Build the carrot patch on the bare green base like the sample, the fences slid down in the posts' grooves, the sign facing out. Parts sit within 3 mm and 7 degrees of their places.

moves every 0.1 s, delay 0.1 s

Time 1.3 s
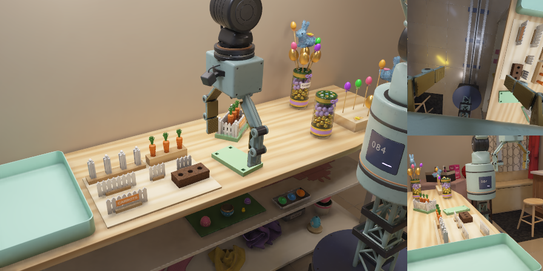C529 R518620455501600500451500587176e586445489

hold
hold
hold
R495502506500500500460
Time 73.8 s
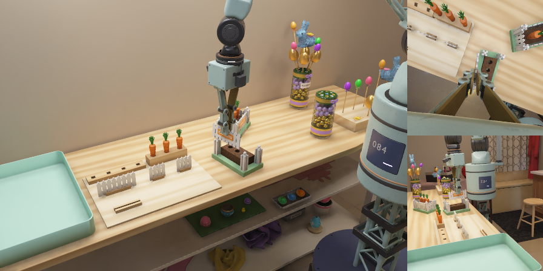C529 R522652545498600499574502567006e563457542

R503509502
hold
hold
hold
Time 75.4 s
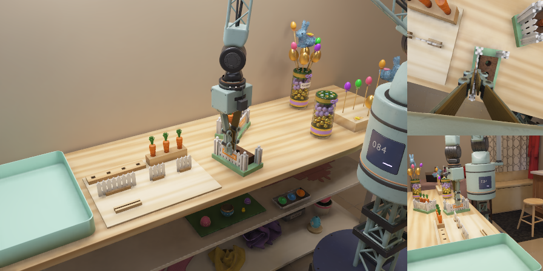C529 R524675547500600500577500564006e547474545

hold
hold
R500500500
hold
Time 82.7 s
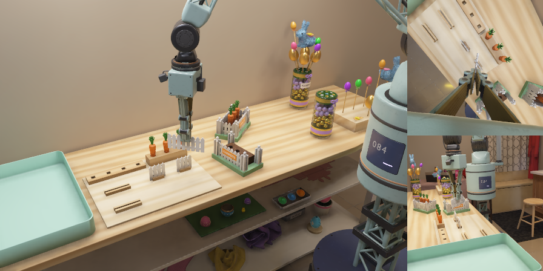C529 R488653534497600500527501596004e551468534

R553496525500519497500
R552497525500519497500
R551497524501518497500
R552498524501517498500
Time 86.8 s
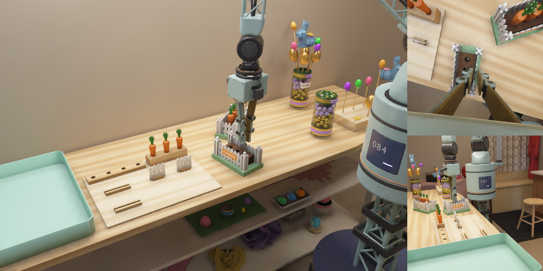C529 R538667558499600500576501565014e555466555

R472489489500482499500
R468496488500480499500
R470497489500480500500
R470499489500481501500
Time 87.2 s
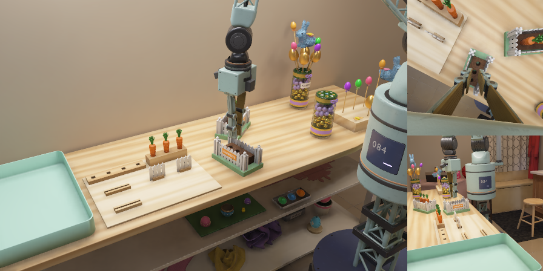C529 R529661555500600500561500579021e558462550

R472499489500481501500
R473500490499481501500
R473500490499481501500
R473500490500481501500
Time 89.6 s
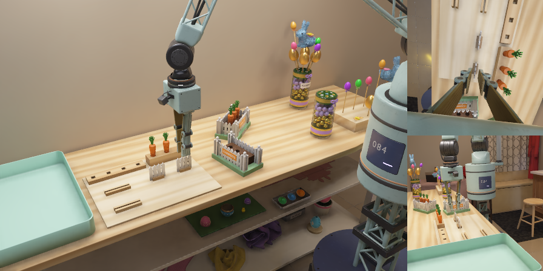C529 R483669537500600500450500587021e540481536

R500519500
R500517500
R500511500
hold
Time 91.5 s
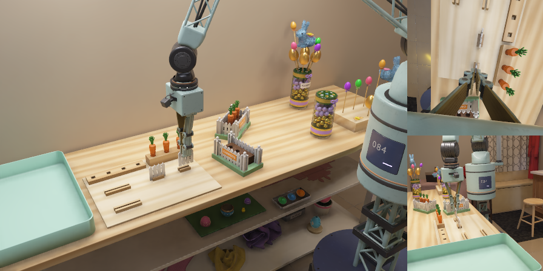C529 R486669537499600500450500586004e540482536

R548476501500496499500
R552483501500496498500
R553484501500496497500
R553484501500496497500
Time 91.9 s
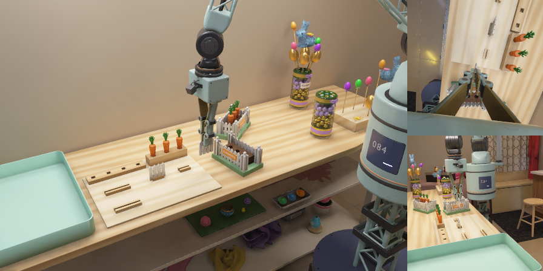C529 R503660538497600500445498584004e552467536

R553485502500496497500
R554486502500496497500
R553489501500496497500
R549495501500496497500
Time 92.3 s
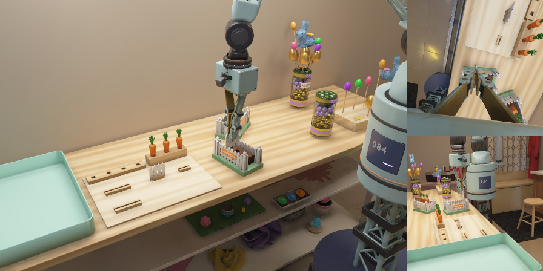C529 R528652538497600500440498580004e563456537

R542504501500497498500
R527511501
R511513500500499498500
R502509500
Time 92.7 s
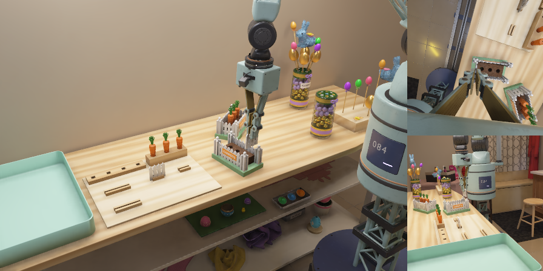C529 R543654539498600500437499578004e566453538

hold
R500500500
hold
R500501500
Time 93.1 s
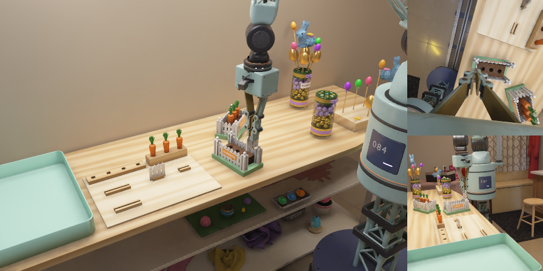C529 R543656539500600500437500577004e564455538

R500504500
R500509500
R500512500
R500514500
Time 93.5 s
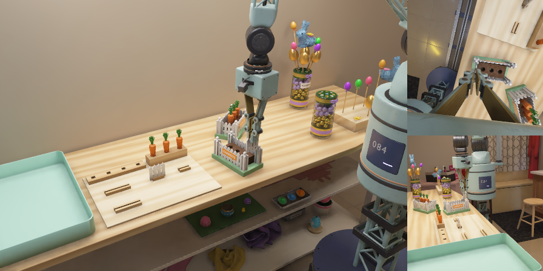C529 R543658539500600500437500577004e562457538

R500520500
R500527500
R500529501
R500525500
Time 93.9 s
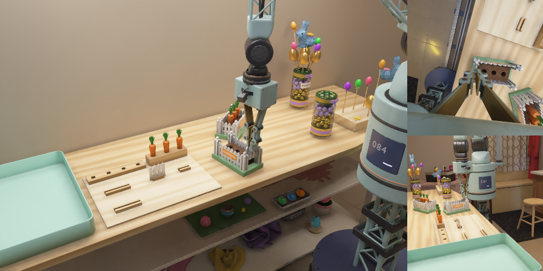C529 R543668539500600500437500577004e555464538

R500518500
R500512500
hold
hold
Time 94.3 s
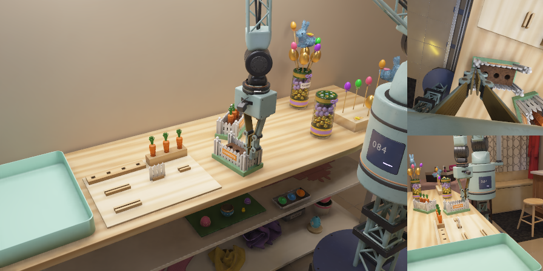C529 R543675539500600500437500577004e548472539

hold
R500501500500500500510
R500501500500500500508
hold
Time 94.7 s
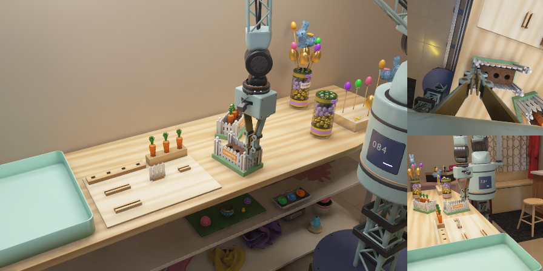C529 R543675539500600500437500577008e548472539

hold
R500498500
R500492500
R499483500
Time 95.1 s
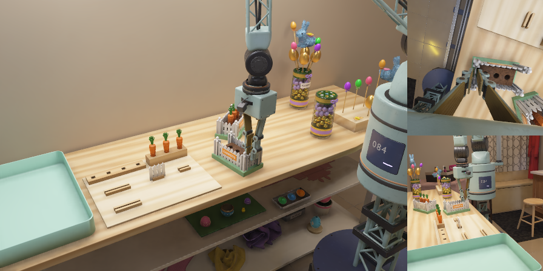C529 R543674539500600500437500577014e548472539

R494470499
R486463497500501500507
R470471494500502500500
R454486492500502499500
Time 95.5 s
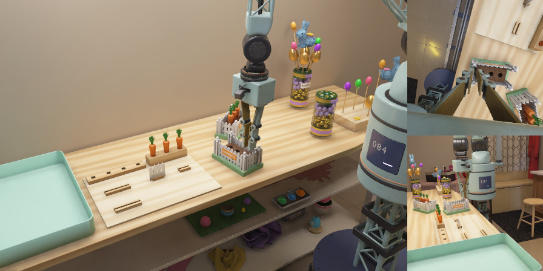C529 R540664538499600500437499578014e557462538

R445498491500503499500
R445502491500503500500
R445504491500503501500
R445506491500503501500
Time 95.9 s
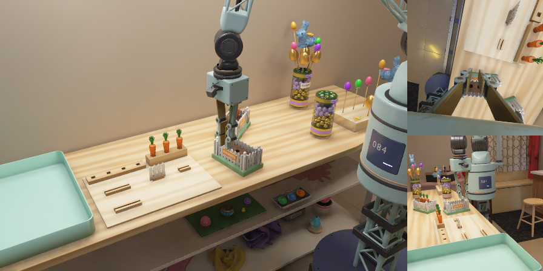C529 R517660534501600500441500581021e555463534

R445506491500503502500
R445505490500503503500
R444505490499503503500
R445505490499503502500
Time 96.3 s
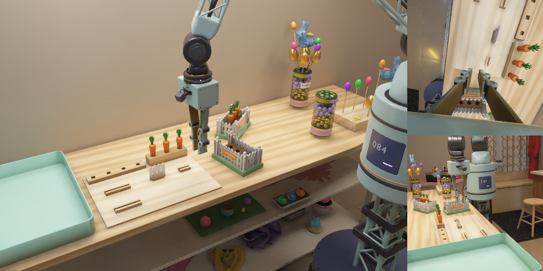C529 R494662530501600501445500583021e548472531

R445505491500503502500
R446506491500503502500
R449508492500503503500
R455510493500503503500
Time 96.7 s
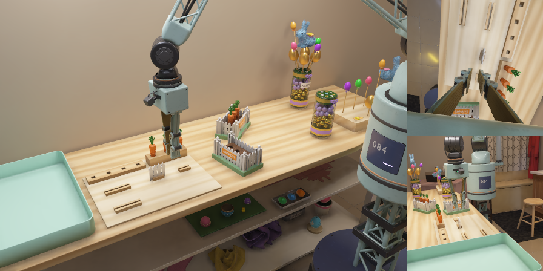C529 R474664527502600500448501585021e540483528

R470510494
R483509497
R493506499
hold
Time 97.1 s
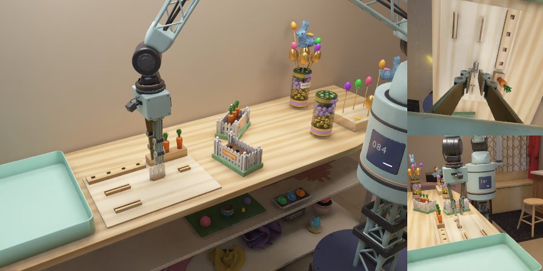C529 R460668524502600501450500587021e534492527

hold
hold
R500504500
R500510500
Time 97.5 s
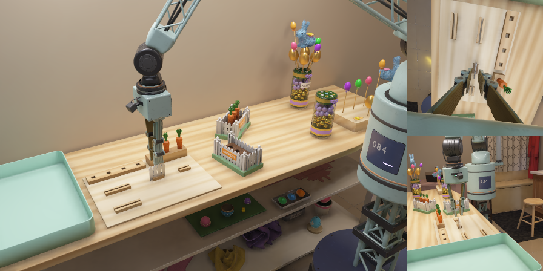C529 R460668524500600500450499587021e534492527

R499516500
R499519500
R500516500
R500511500
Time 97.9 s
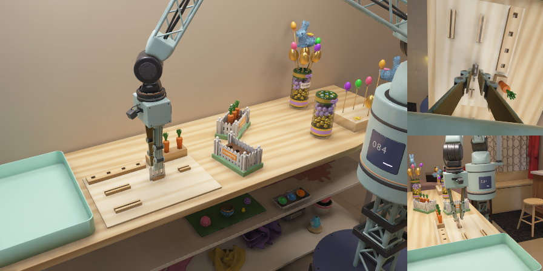C529 R460675524500600500450500587021e531496527

R500505500
hold
hold
R500499500500501500479
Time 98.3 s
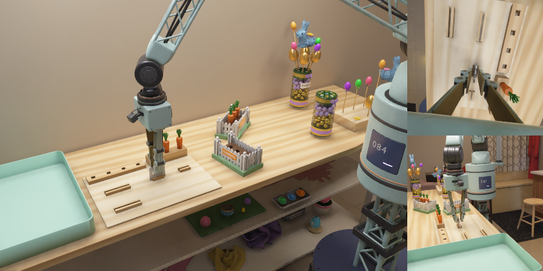C529 R460677524500600500450499587021e530498527

hold
hold
hold
hold
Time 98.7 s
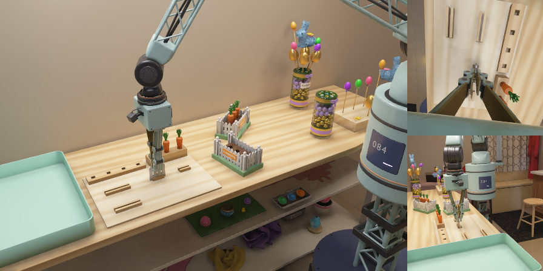C529 R460677524500600500451500587004e530498527

hold
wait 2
R500492500
R501482501
R510469507500499500500
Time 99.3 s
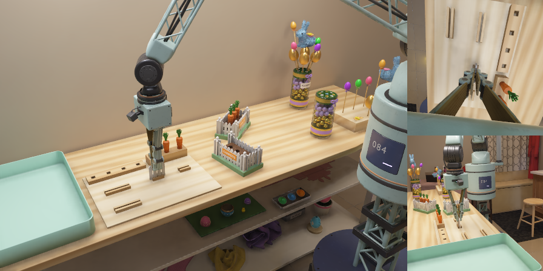C529 R460675524500600500451499587004e531497527

R520463514499498500500
R532466522499497499500
R540475528500497498500
R544484531500497498500
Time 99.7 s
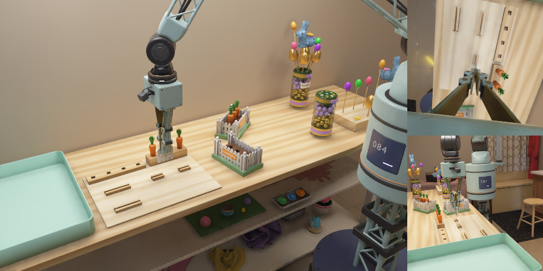C529 R469661531498600500448499585004e539483531

R546486532500496498500
R546487532501496498500
R546487532501496497500
R547487532501497497500
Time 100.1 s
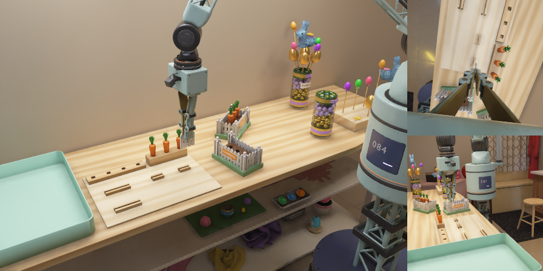C529 R488655544497600499443499582004e549470540

R547487533501497497500
R546488532501497498500
R546491532501496498500
R542502529
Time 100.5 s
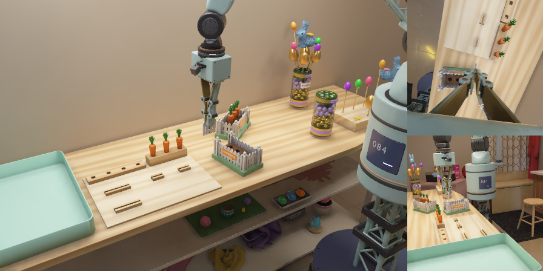C529 R508649558497600500439499579004e560460549

R535512525500498498500
R521518515501498497500
R508516506
R501510500
